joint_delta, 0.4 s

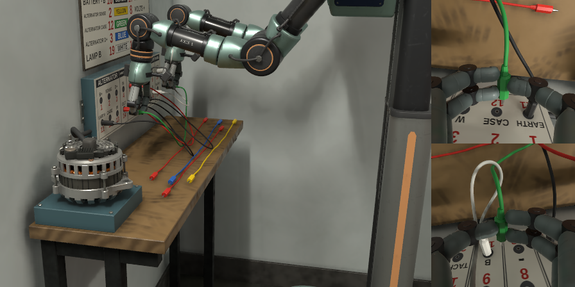R joints 32 -8 74 -6 -99 -83, 607 -168 160, 12 4 -99, 8 100 5, 6, tips 0 -14 130, 12 10 131, -12 9 131. L joints 31 -10 73 -9 -98 -83, 604 162 151, 12 1 -99, -7 100 0, 7, tips 0 12 128, 12 -11 130, -12 -11 130. Torso joints 819. Base. Camera 102 1460 501, 20 -93 -30, -98 -22 1

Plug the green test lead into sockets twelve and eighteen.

R556482354469597474494t500518488i500486491m500486491 L561513365523581473493t500485490i500513492m500514492 B500501500
